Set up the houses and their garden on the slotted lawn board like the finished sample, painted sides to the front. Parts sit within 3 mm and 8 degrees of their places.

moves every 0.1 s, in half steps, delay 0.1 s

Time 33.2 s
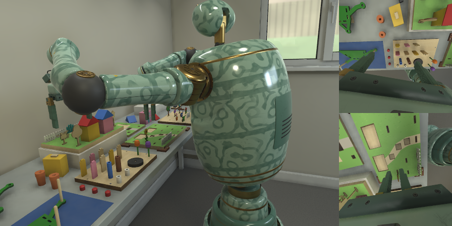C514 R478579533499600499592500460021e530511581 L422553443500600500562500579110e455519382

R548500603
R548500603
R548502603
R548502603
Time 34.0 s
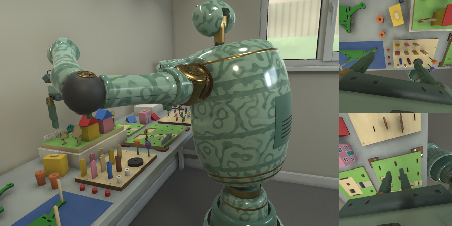C514 R497580577499600499592500460021e564514604 L422553443500600500562500579110e455519382

R546506599
R538518583
R529534564
R517552540
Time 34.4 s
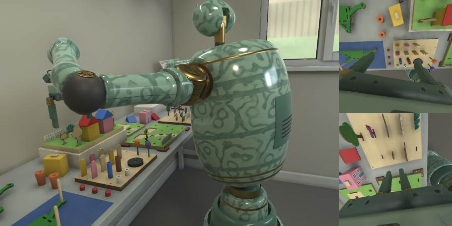C514 R506582598500600499592500460021e578518607 L422553443499600500562500579110e455519382

R508564519
R504560505500500500500
R500548500
R500534500
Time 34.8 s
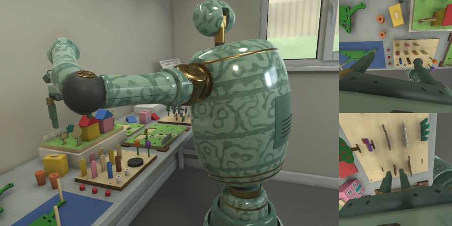C514 R509593603500600499592500460021e580525608 L422553443499600500562500579110e455519382

R501522498
R501512498
R501506498
R500502500
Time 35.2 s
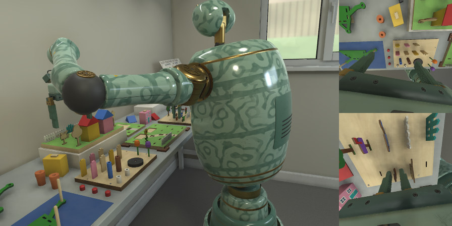C514 R509600603500600499592500460021e579528608 L422553443499600500562500579110e455519383

hold
hold
hold
R501498498500500500478
hold
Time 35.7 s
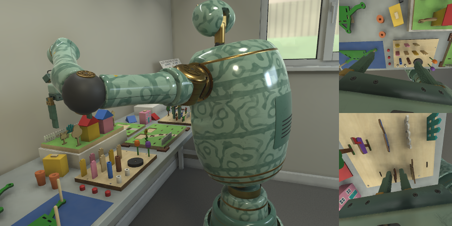C514 R509600603500600499592500460021e579528608 L422553443499600500562500579110e455519383

hold
hold
R501492498
R501480498
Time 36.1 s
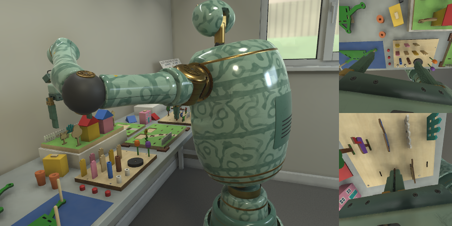C514 R509600603500600499592500460003e579528608 L422553443499600500562500579110e455519383

R501460498
R501442496
R496440485
R491456466
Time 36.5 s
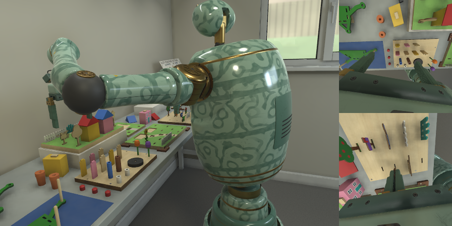C514 R508591603499600499592500460003e580524608 L422553443499600500562500579110e455519383

R483476442
R475492419e462482494
R471498406
R468498396
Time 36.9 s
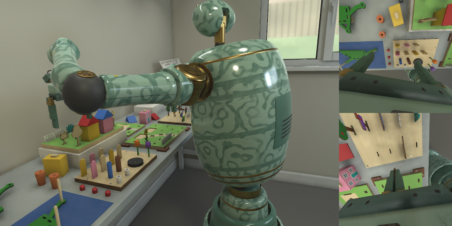C514 R504587589500600499592500460003e575520607 L422553443499600500562500579110e455519383

R467498393
R467500393
R468500396
R468500396
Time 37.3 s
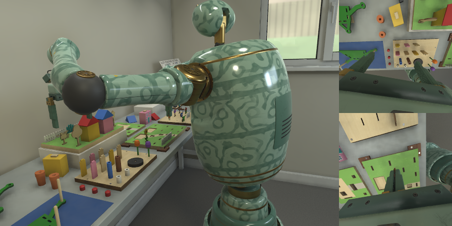C514 R497587566500600499592500460003e561517603 L422553443499600500562500579110e455519383

R467500393
R467498393
R469498394
R469498394
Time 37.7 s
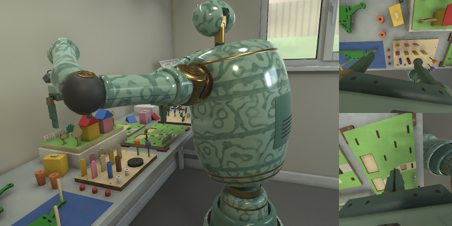C514 R490586543500600499592499460003e544515594 L422553443499600500562500579110e455519383

R468498396
R469500397
R471504408
R478512429
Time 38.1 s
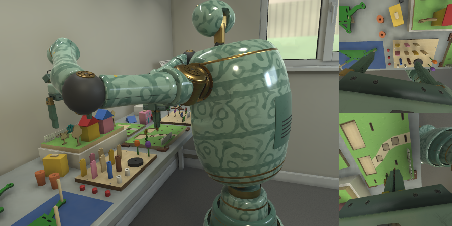C514 R484587521501600499592499460003e528514579 L422553443499600500562500579110e455519383

R486522452
R494532475
R497534490
R500526497
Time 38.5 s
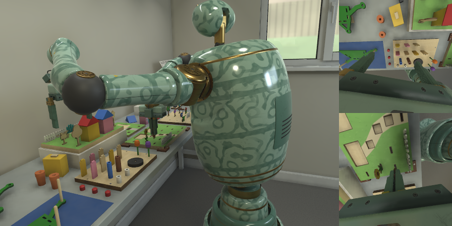C514 R481592512500600499592499460003e521517570 L422553443499600500562500579110e455519383

R500516500
R502510501
hold
hold
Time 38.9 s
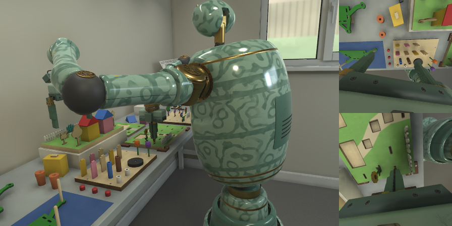C514 R481596512500600499592499460003e521520570 L422553443499600500562500579110e455519383

hold
R500500500
R500504500
R500506500
R500508500
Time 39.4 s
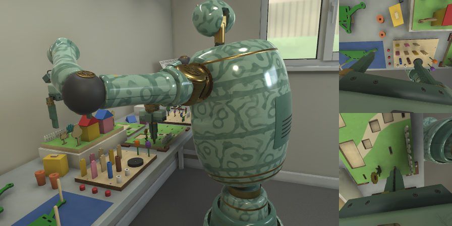C514 R481596512500600499592499460003e521521570 L422553443499600500562500579110e455519383

R503508500
R503510500
R500510500
R500510500
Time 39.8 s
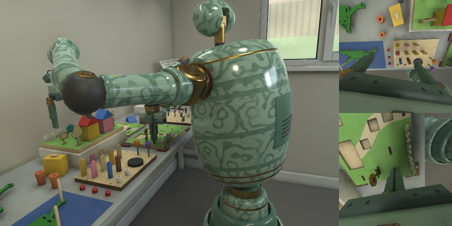C514 R481598512500600499592499460003e521522570 L422553443499600500562500579110e455519383

hold
hold
hold
hold
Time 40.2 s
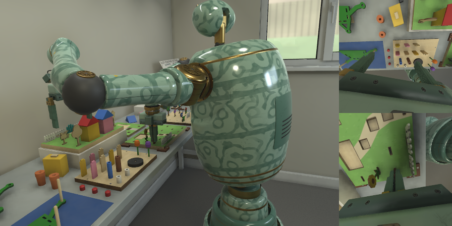C514 R481599512500600499592499460003e520523570 L422553443499600500562500579110e455519383

hold
hold
hold
hold
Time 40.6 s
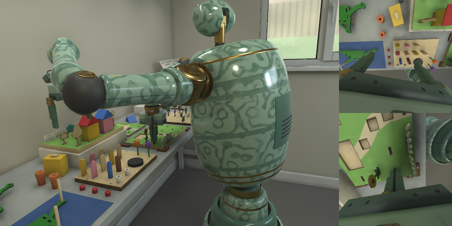C514 R481599512500600499592499460003e520523570 L422553443499600500562500579110e455519383

hold
hold
R502502501500500500519
hold
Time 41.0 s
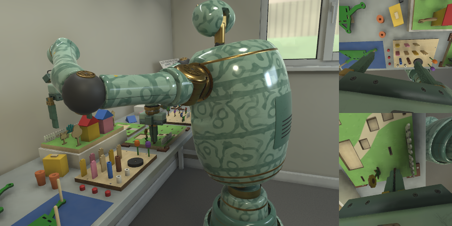C514 R481599512500600499592499460004e520523570 L422553443499600500562500579110e455519383

hold
R501500498
R501498498
R501486498
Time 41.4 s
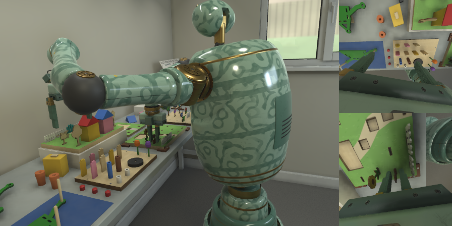C514 R481599512500600499592499460022e520523570 L422553443499600500562500579110e455519383

R500470500
R502448501
R503434502
R509440512
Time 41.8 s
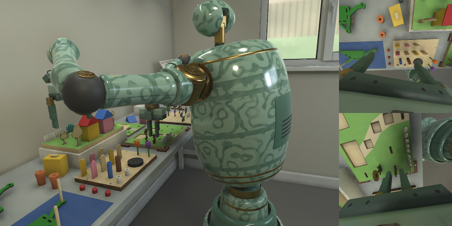C514 R481591512500600499592500460022e521519570 L422553443499600500562500579110e455519383

R517456528
R529476552
R540490570
R548498583
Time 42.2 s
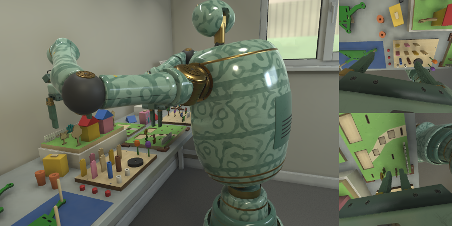C514 R485584520500600498592500461022e526512576 L422553443500600500562500579110e455519383

R552502591
R554504595
R555502596
R557502595
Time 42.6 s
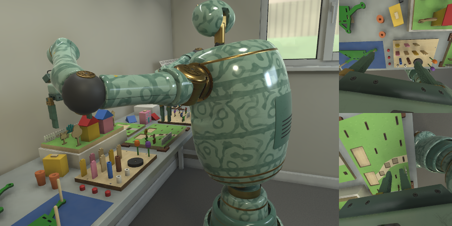C514 R496584540499600498592500460022e541512591 L422553443500600500562500579110e455519382

R555502596
R555502596
R554502595
R554504595
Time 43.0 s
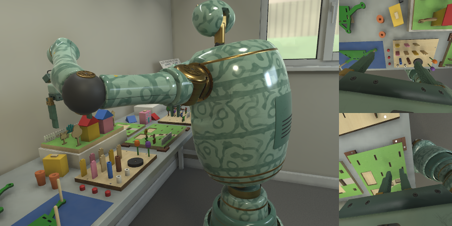C514 R508584560499600498592500460022e562514603 L422553443500600500562500579110e455519382

R554504595
R554502595
R555500593
R555502593
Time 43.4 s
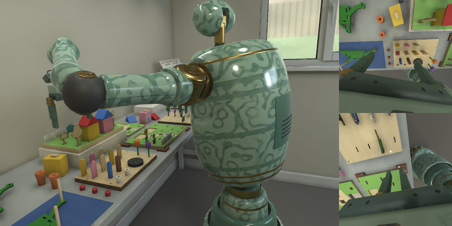C514 R519585581499600498592500461022e583518608 L422553443500600500562500579110e455519382

R554502595
R554502595
R552502591
R544506578
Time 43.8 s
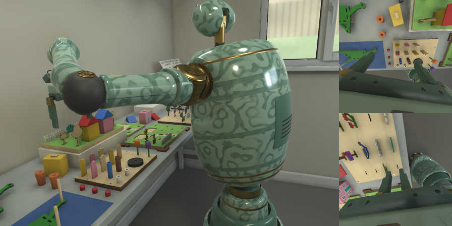C514 R530585601500600498592500460022e600521607 L422553443500600500562500579110e455519382

R535514561
R521532538
R512546521
R504548508
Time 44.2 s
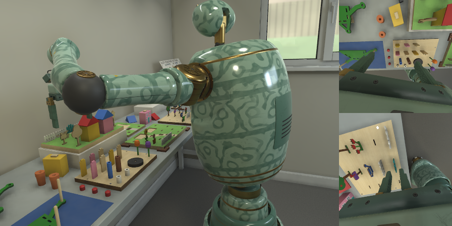C514 R536591612500600499592500460022e608524606 L422553443499600500562500579110e455519383

R502542501e494508501
R501530498e494504501
R501520498e497504500
R500512500e496502502
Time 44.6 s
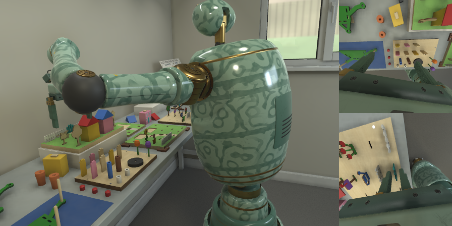C514 R537599613500600499592500460022e607526606 L422553443499600500562500579110e455519382

R500506500
hold
hold
hold
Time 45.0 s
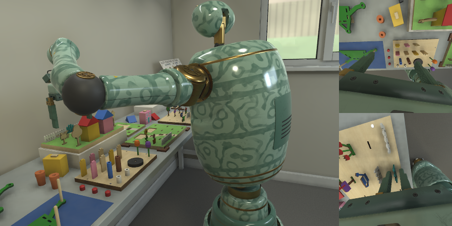C514 R537600613500600499592500460022e606526606 L422553443499600500562500579110e455520383

hold
R500500500500500500478
hold
hold
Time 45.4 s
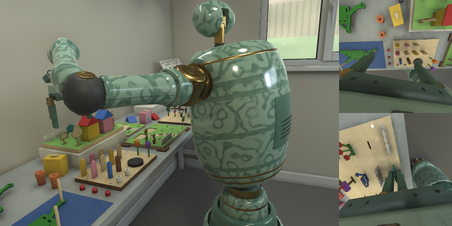C514 R537600613500600499592500460002e606526606 L422553443499600500562500579110e455520383

hold
R501496498
R501486498
R501470498
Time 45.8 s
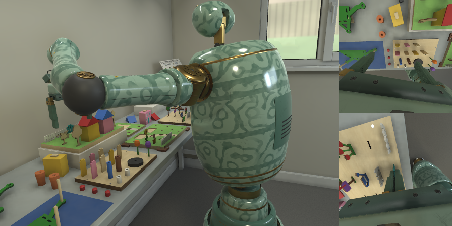C514 R537600613500600499592500461002e606526606 L422553443499600500562500579110e455520383

R501450496
R497438490
R490448477
R481466458
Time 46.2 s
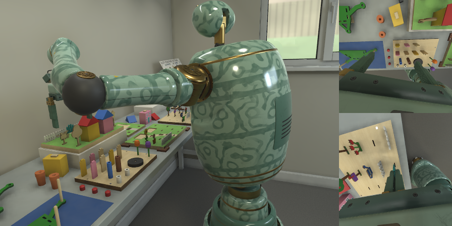C514 R536589612499600499592500460002e608523606 L422553443499600500562500579110e455519383

R472484434
R462496414500500500500
R457500403
R457500398
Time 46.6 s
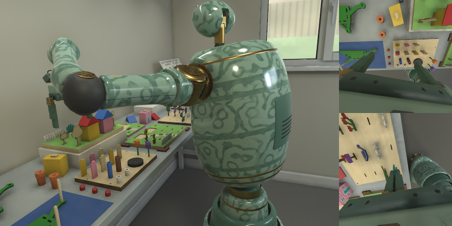C514 R529586596500600500592500460002e602521607 L422553443499600500562500579110e455519383

R457500398e422480504
R455500399e413478500
R455500399e406488495
R455500397e401490489
